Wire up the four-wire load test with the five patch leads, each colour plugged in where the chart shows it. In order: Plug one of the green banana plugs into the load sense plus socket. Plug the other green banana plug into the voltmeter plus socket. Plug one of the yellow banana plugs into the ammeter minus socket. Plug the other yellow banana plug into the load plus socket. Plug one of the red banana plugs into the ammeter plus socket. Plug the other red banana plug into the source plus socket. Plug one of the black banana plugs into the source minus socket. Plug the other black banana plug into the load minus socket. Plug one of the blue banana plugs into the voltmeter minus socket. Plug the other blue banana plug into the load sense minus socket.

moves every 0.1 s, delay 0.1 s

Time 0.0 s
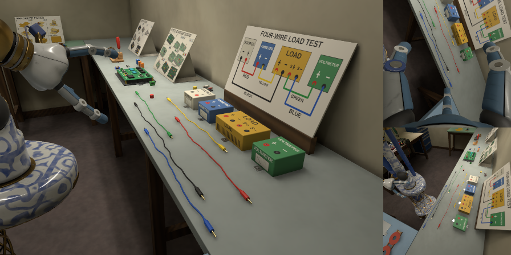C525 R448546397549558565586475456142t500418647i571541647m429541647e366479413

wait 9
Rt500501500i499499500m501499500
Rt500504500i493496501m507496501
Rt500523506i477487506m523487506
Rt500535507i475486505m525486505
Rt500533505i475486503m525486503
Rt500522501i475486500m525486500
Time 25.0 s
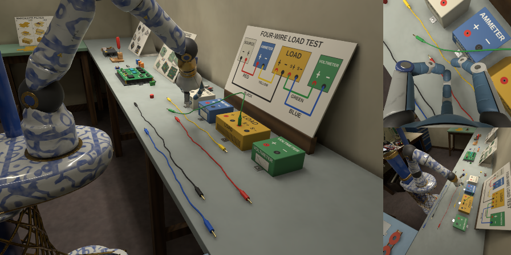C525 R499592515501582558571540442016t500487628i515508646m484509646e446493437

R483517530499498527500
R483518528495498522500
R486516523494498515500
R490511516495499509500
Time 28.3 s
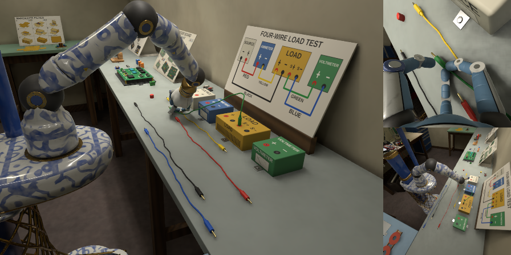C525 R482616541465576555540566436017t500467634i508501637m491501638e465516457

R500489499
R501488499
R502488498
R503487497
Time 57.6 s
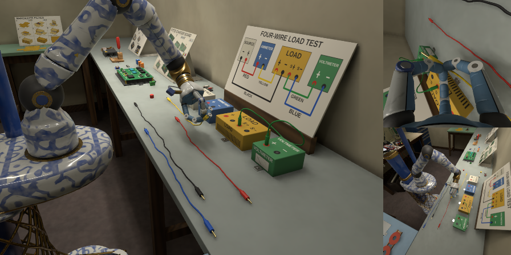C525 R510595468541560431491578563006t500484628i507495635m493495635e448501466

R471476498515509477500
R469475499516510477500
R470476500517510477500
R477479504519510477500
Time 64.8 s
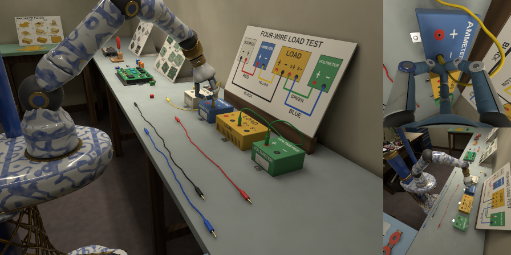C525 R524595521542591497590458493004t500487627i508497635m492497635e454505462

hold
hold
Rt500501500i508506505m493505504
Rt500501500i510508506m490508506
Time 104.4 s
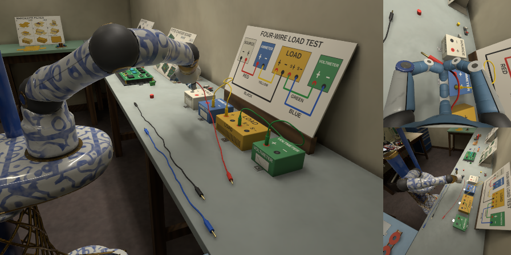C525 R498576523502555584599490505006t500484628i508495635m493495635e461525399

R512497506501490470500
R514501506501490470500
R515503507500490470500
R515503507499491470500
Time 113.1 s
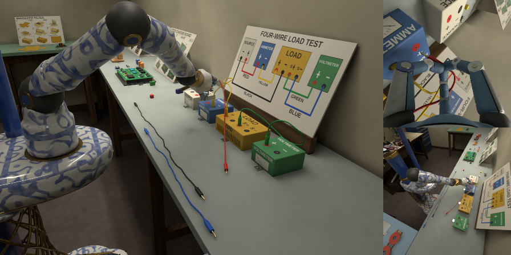C525 R517585535533539586511408538006t500484628i507495635m493495635e465516420

hold
hold
hold
hold
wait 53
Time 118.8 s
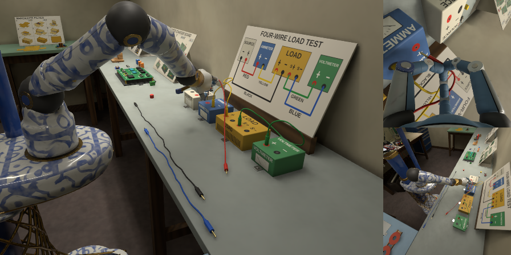C525 R517585535533539586511408538006t500484628i507495635m493495635e465516420

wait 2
R502504502500500502500
R504508503500501504500
R503508502
R500506501
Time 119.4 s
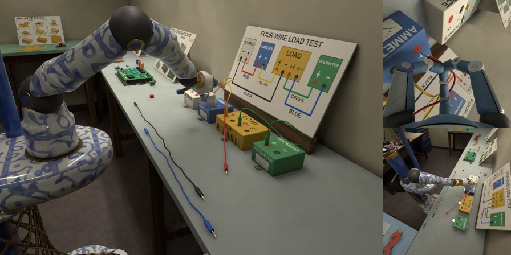C525 R518586535532540586514408538006t500484628i507495635m493495635e466518420

R499504500
R500504499
R500504498
R499504496499500501500
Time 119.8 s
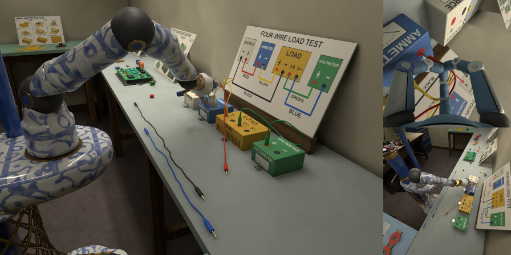C525 R518589535532540586515408537006t500484628i507495635m493495635e467519421

R498505495497500501500
R498505494
Rt500507497
R500502498499500501500t500507496
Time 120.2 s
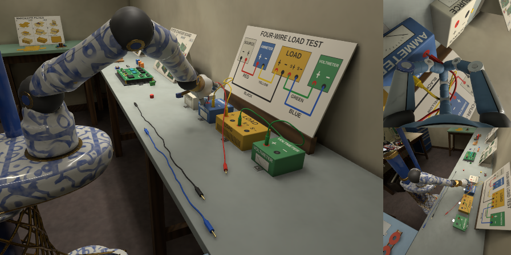C525 R517590534532542585515409540005t500485628i507496635m493496635e467518420

hold
hold
hold
hold
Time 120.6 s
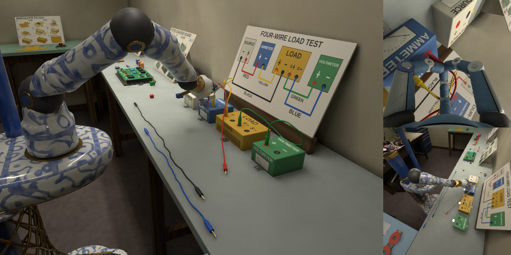C525 R517591533531543585516410540005t500485629i507496635m493496635e467519420

hold
hold
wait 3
R500502501493500502500
R500504501487500505500
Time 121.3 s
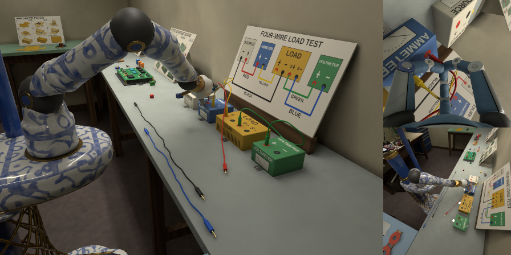C525 R517591533531543585516410540005t500485629i507496635m493496635e467519420

R500505501483500506500i474493476m526493476
R501507501481500507500
R501509502481500507500
R500511502481500508500
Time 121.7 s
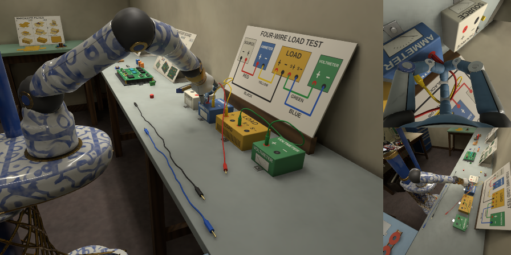C525 R518592534527563573522422559004t500486629i508497636m493497636e468519422

R500512503481500508500
R500514503480500508500
R501517503480500507500
R501518503482500507500m527492477
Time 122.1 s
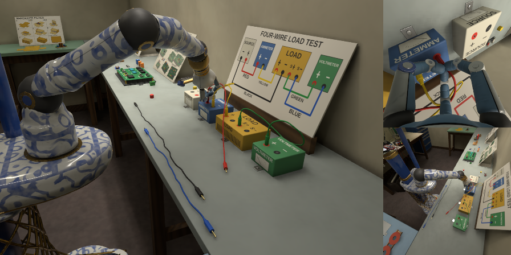C525 R518594534521580557529440574004t500486628i508497635m492498635e470520431

R500519502489500505500t500504498i473492478
R500518501
R500512501498500501500
R500505501
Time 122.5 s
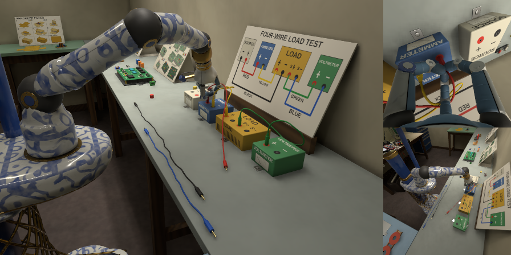C525 R518595534515590541532457584004t500488627i508498634m491498634e470520439

R500500501
R499496501
R499496501
Ri474493476
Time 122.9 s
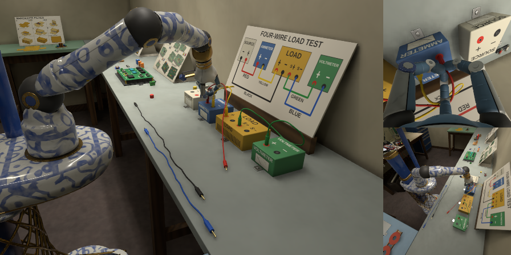C525 R518594534515591539532458585004t500487628i508496635m492497635e470519440

Rm527493476
hold
hold
Rt500501500i490498495m510498495
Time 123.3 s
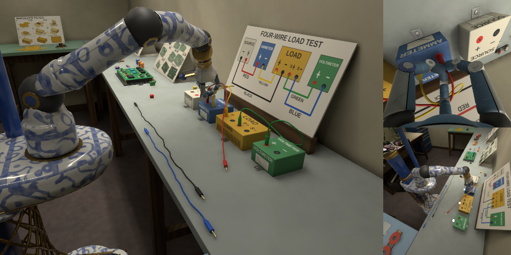C525 R518594534515591539532458585005t500487628i508496635m492496635e470519440

Rt500501500i510506505m490506505
Rt500500499i510507506m490507506
Rt500500499i509508505m491508505
Ri510508505m490509505
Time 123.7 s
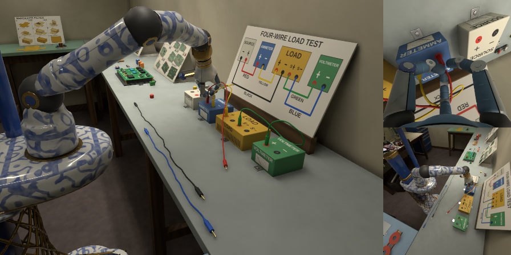C525 R517594534515591540532458585012t500487627i515501640m485500640e470519440

Ri503506504m497506504
Ri497503503m503504503
Ri495502502
Ri496501502m504501502
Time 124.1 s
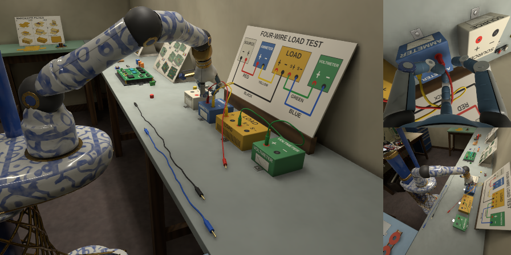C525 R517594534515591539532458585019t500487627i518507645m482507644e470519440

Rm502501502
hold
hold
hold
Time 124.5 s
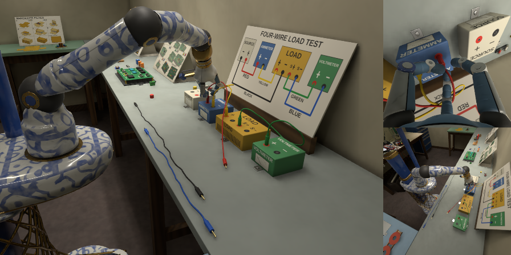C525 R518594534515591539532458585016t500487627i516508646m485508646e470519440

hold
R498489495
R496478489500499498500e492488487
R491474476499499494500e484477476
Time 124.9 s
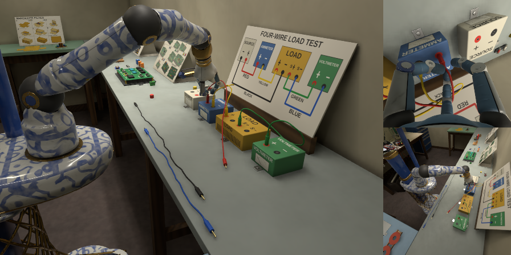C525 R517592534515591539532458585016t500487627i515508646m485508646e469518439

R487476463497498490500e473467470
R483480451492497488500e463461470
R483486444486496487500e458462477
R492497443480494486500e463468491
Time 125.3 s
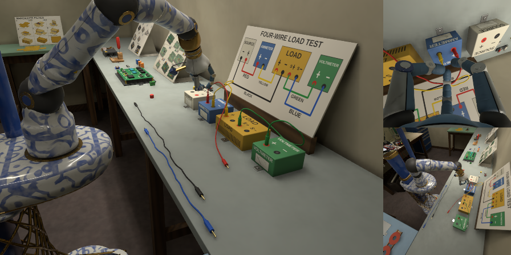C525 R511581516528590533523460589015t500487627i515508646m485508646e458505428

R502508446475493486500e472476504
R509514450472494487500e484485515
R511515455470495489500e494493519
R510514459469495492500
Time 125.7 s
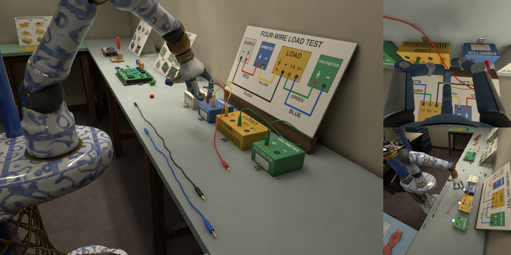C525 R512584495542590508510486599015t500487627i515508646m485508646e445494427

R510514462468496496500
R510513465467498501500
R511513467468500506500
R511514468471500512500
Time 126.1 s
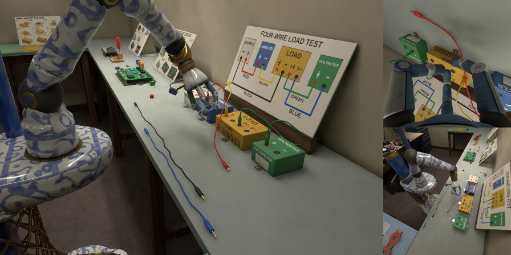C525 R517591476547582467503536593015t500487627i515508646m485508646e449496436

R511515467474501517500
R510517467480502519500e529531506
R509519469487502519500
R508516474492501515500
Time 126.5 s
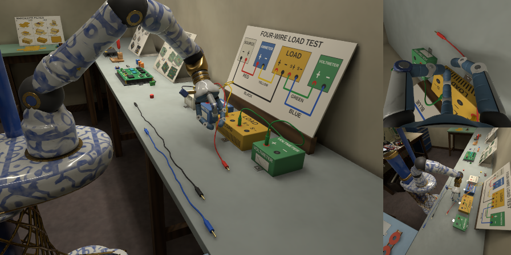C525 R521597461527576441492563577015t500487627i515508646m485508646e461507441

R506512482496501510500
R503507490498501506500
R501504494499500503500
hold
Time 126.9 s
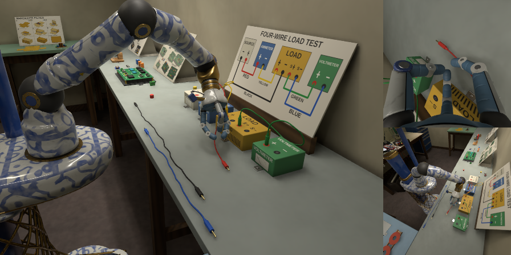C525 R523602454516575436484566574015t500487627i515508646m485508646e467514440

R501501498
R501500499
hold
hold
R501505492496499499500
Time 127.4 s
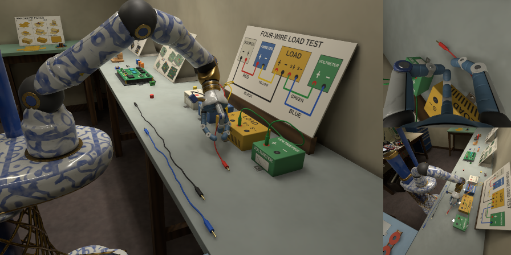C525 R523602453515575436483566573015t500487627i515508646m485508646e467515440

R502510482491498498500
R502515475489497498500
R502517474488497497500
R503519478490498497500e509514501
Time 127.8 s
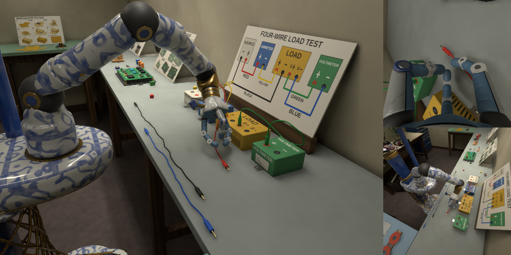C525 R524606447519568429483573566015t500487627i515508646m485508646e468517440

R502520485494499499500
R501518491497499500500
R501513496
R500507499
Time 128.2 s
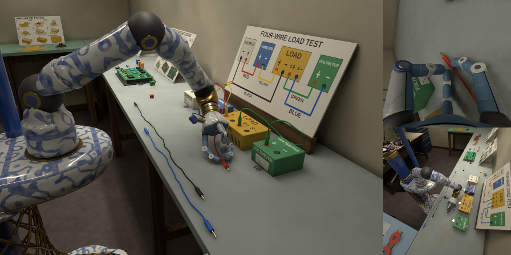C525 R525614439522560423483580558015t500487627i515508646m485508646e471522441

Ri499503501m499503501
Ri499506502m498507502
Ri499510503m498511503
Rt500488508i491500492m508500492
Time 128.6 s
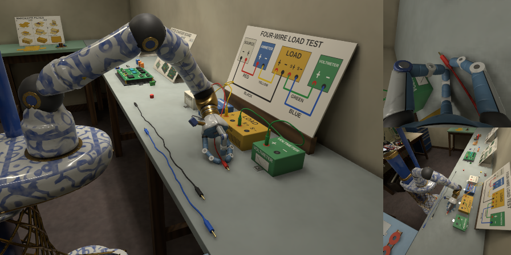C525 R525615439522560423483580557013t500487627i515505646m485505645e472523441

R501505499t500480507i489496486m511496487
R501506499
R500503500i495498493
hold
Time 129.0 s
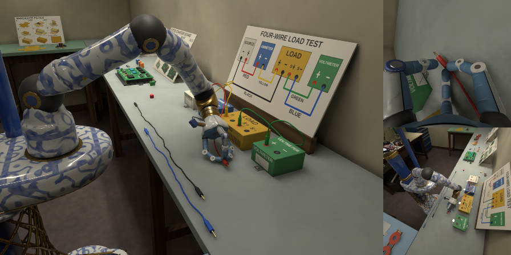C525 R525616439522560423483580557016t500470634i509502636m491501636e472524441

R500500500t500499499
R500498500t500503498
R500495500t500504498
R500491500t500504499
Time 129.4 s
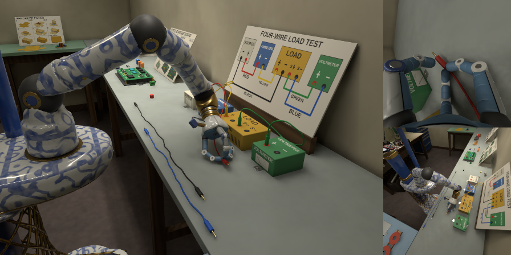C525 R525616439522560423483580557018t500468633i509502636m491501636e472523441

R500489501i495500497
R499489501
R499488503
R499487504
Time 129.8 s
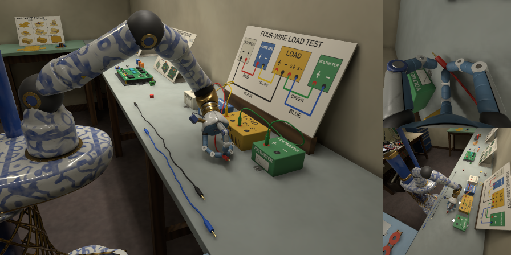C525 R525612439522560423483580557015t500471632i509502636m491502636e471521441

R499486505t500497501i493498495m508499495
R498486506t500502500i487495490m514495490e496494499
R498486506t500508497i480492483m520492483
R498487505t500513494i477490478m523490478
